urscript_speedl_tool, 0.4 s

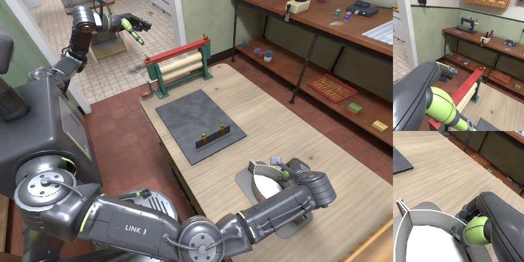R 236 644 323, -27 95 16, 57 2 82, 0, tips 15 41 124, 19 54 125, 4 52 124, -12 47 120, -27 52 109. L -245 342 843, 74 67 1, -13 16 -98, 96, tips 15 12 123, 21 -106 124, 4 -106 125, -13 -107 122, -28 -104 102. Base. Camera 691, -7 76 65, 100 9 0

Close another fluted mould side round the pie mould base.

speedl(in_tool([0.003, -0.008, 0.004, 0.00, 0.00, 0.00]), a=5) # right
rq_move(255) # right
set_thumb([0.000, 0.000, 0.000]) # right
set_index([0.000, 0.000, 0.000]) # right
set_middle([0.000, 0.000, 0.000]) # right
set_ring([0.000, 0.000, 0.000]) # right
set_little([0.000, 0.000, 0.000]) # right
speedl(in_tool([0.000, 0.000, 0.000, 0.00, 0.00, 0.00]), a=5) # left
rq_move(0) # left
set_thumb([0.000, 0.000, 0.000]) # left
set_index([0.000, 0.000, 0.000]) # left
set_middle([0.000, 0.000, 0.000]) # left
set_ring([0.000, 0.000, 0.000]) # left
set_little([0.000, 0.000, 0.000]) # left
set_base([0.000, 0.000, 0.000])
